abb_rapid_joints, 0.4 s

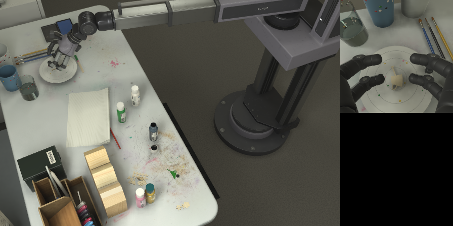R joints 12 173 194 0 -45 90, 1051 -205 67, 70 -14 -70, -20 -98 0, 39, tips 18 -28 131, 18 28 131, -18 28 131, -18 -27 131. Torso joints 650. Camera 1088 977 1214, -27 -52 -81, -91 42 3
MoveAbsJ [11.6,172.6,194.4,0.1,-44.8,89.9], vmax, fine, tool0;
g_MoveTo 39.4;
Set_thumb [18.4,-27.8,130.6];
Set_index [18.4,27.7,130.6];
Set_middle [-18.4,27.5,130.8];
Set_ring [-18.4,-27.5,130.6];
Set_torso [650.4];

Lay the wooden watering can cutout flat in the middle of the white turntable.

MoveAbsJ [11.6,173.0,194.8,0.0,-45.1,89.9], vmax, fine, tool0;
g_MoveTo 39.7;
Set_thumb [18.4,-27.8,130.4];
Set_index [18.4,27.5,130.2];
Set_middle [-18.4,27.4,130.8];
Set_ring [-18.4,-27.3,130.6];
Set_torso [698.3];
